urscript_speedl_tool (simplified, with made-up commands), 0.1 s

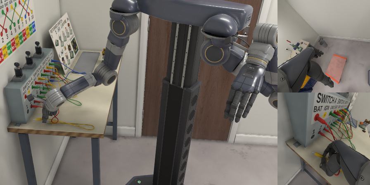R -424 861 1180, -29 95 -6, -22 -1 97, 0, tips 18 37 105, 19 53 107, 6 45 63, -10 42 56, -22 42 51. L 320 480 765, 0 100 0, 58 0 81, 96, tips 15 12 123, 21 -106 124, 4 -106 125, -13 -107 122, -28 -104 102. Base. Camera 885, 2 50 87, 100 -5 0

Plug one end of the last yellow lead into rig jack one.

right: speedl(in_tool([0.046, 0.117, 0.005, -0.13, 0.18, 0.37]), a=5)
right: rq_move(255)
right: set_thumb([0.000, -0.010, 0.005])
right: set_index([-0.005, 0.010, 0.005])
right: set_middle([0.000, -0.003, 0.015])
right: set_ring([0.001, 0.004, 0.013])
right: set_little([0.006, -0.005, 0.015])
left: speedl(in_tool([0.000, 0.000, 0.000, 0.00, 0.00, 0.00]), a=5)
left: rq_move(0)
left: set_thumb([0.000, 0.000, 0.000])
left: set_index([0.000, 0.000, 0.000])
left: set_middle([0.000, 0.000, 0.000])
left: set_ring([0.000, 0.000, 0.000])
left: set_little([0.000, 0.000, 0.000])
set_base([0.000, 0.000, 0.00])
